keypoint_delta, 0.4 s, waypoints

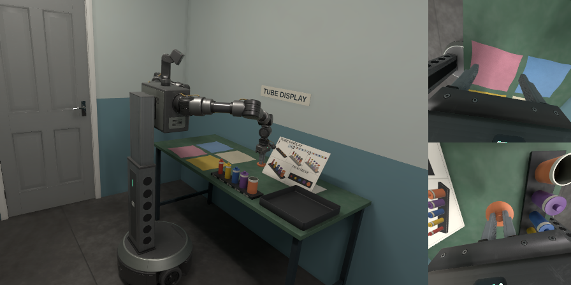R 360 672 1806, 0 100 0, -66 0 -75, 14. L -225 605 2487, 0 100 0, 81 0 59, 88. Base. Camera 1636, 2 30 95, 100 -7 0

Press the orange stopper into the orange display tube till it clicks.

R453494373496499494502499505 L500500501
